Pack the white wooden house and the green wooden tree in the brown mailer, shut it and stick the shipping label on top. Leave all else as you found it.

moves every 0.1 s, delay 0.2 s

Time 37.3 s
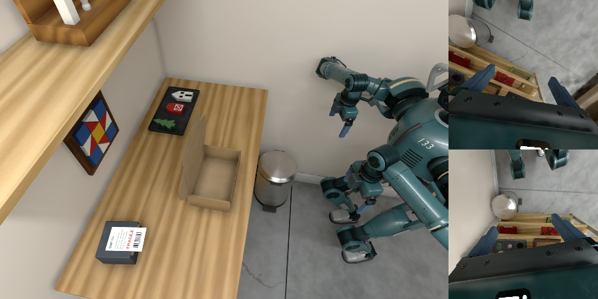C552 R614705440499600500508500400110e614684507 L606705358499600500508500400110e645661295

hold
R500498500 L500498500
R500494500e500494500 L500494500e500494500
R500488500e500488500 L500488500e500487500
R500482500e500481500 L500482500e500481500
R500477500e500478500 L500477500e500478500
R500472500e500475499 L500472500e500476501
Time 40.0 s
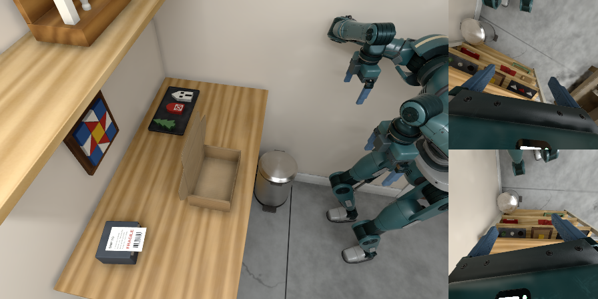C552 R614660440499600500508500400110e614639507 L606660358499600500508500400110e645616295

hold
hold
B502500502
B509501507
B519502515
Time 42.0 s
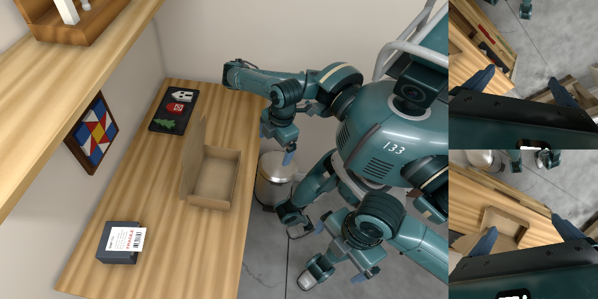C552 R534660371500600500550500413110e508639436 L561660294499600500549500413110e624616255

B529503523
B519502515
B509500507
hold
hold
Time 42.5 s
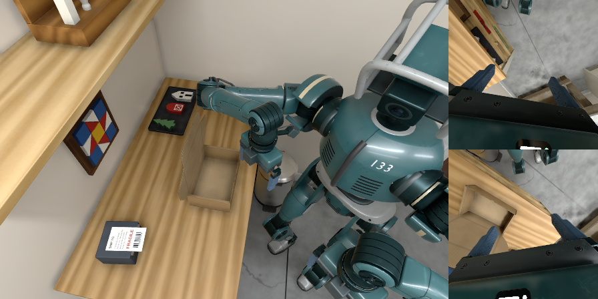C552 R522660353500600500557500418110e488639411 L556660278499600500557500418110e622616244

hold
hold
R497506519499506498460e503494533
R494513540497513496460e509497565
R493516551496517494460e517504579
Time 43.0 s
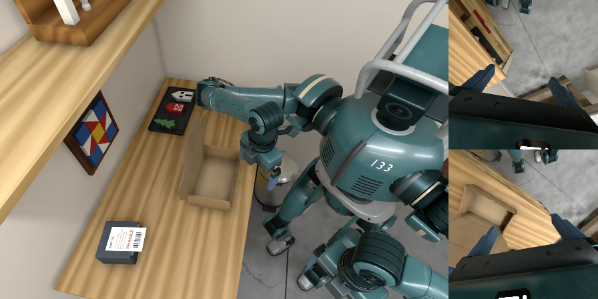C552 R522661356500600500555500416109e488639416 L556660279499600500557500418110e622616244

R493516550497516494463
R493515548497516494500
R493515549497516494500
R493515550497516495500
R493515550497516495500
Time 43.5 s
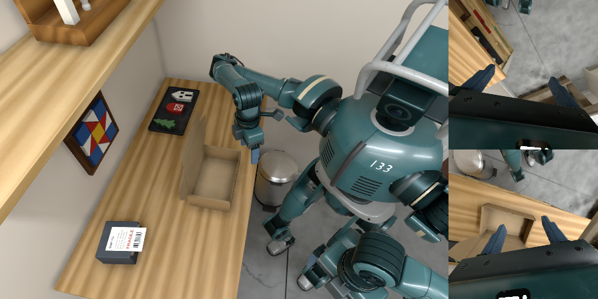C552 R518670382510599491528489405064e503643456 L556660279499600500557500418110e622617244

R492515549497516495500
R492516549497516495500
R492515549497517495500
R492515549498517494500
R492515549498516494500e557494515
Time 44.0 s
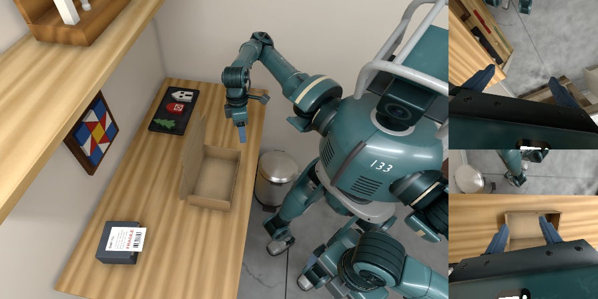C552 R514678407515597481498481402063e539639483 L556660279499600500557500418110e622617244

R492515549497516495500e549498508
R492515550497516495500
R492516549498516495500
R492516549498516495500
R492515549497516495500
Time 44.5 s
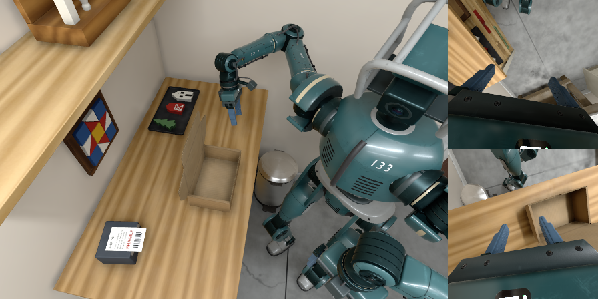C552 R510686432518594471468477408063e564637487 L556660279499600499557500418110e622616244

R492515549497516494500e514502500
R492515548498516494500e507503500
R492515548498516495500e503503500
R492515548497516495500e499502500
R492515548497516495500e492505501
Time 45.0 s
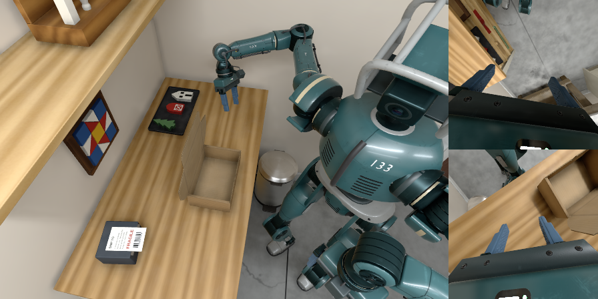C552 R505694457518590460441477423063e570637487 L556660279499600499557500418110e622617244

R492515545498515495500
R494509529499510497500
hold
hold
R500500499
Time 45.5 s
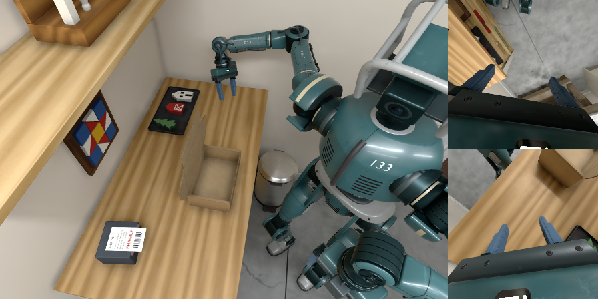C552 R502699475515587452424479438063e567639488 L556660279499600499557500418110e622616244

hold
R498500499500501500500
R494498495499503501500
R488497490497506502500
R482496485495509503500e496499500
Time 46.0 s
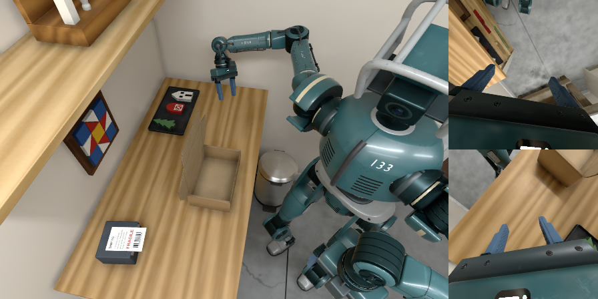C552 R501699474513587452424478439063e567639488 L556660279499600499557500418110e622616244

R476493480493513504500e495497500
R470489476491517505500e495497500
R464485473488521505500e494498500
R459481470485524503500e493499500
R455476469481527502500e492499500
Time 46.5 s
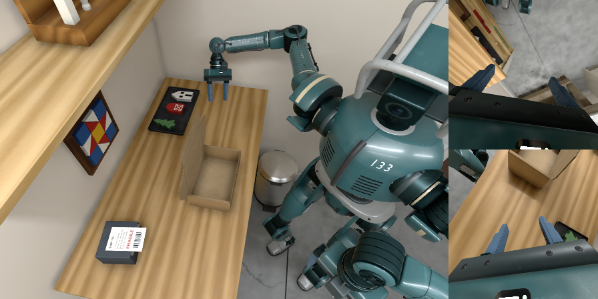C552 R490695465497581441414468460063e565638488 L556660279499600499557500418110e622616244

R452471469477530500500e494497499
R450467472474533498500e493497499
R448462475470535494500e492497499
R447458481466537491500e491497499
R448459488462538488500e490498499
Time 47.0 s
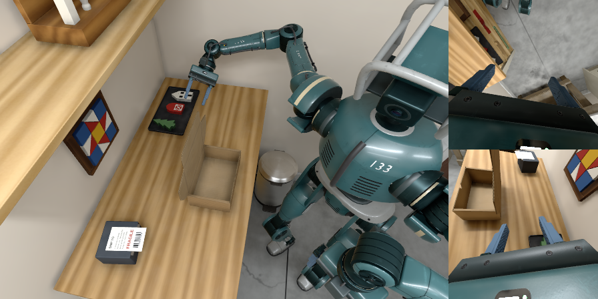C552 R466681449462555426409466522063e561637487 L556660279499600499557500418110e622617244

R449462496458538485500e490498499
R452468504455538481500
R456476512452538478500
R461486517450538476500
R467498521449537474500
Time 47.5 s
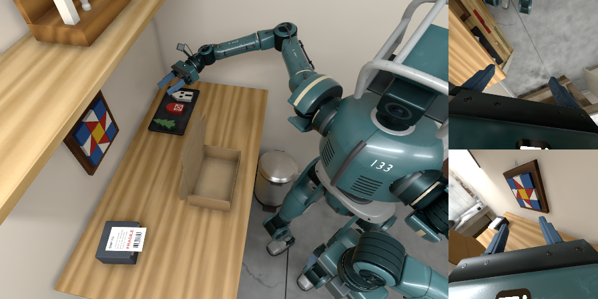C552 R440662446424521438444529578063e555635487 L556660279499600499557500418110e622616244

R475512523448537472500
R484524522449537471500
R493534521450537471500
R503540521452538471500e491500498
R512543524456538471500e495500499
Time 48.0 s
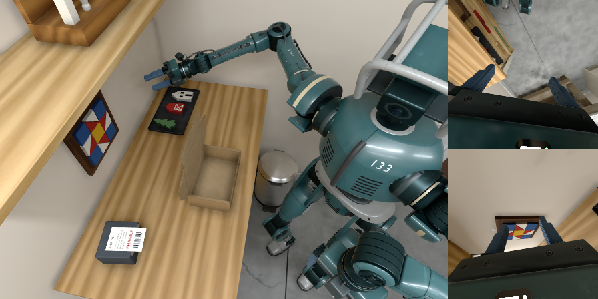C552 R426666457406526478520594527063e550634486 L556660279499600499557500418110e622617244

R520540527460537473500e497498499
R525535529464537476500e502496500
R528529530467536479500e503495500
R529523527470534482500e504494500
R530518523474532484500
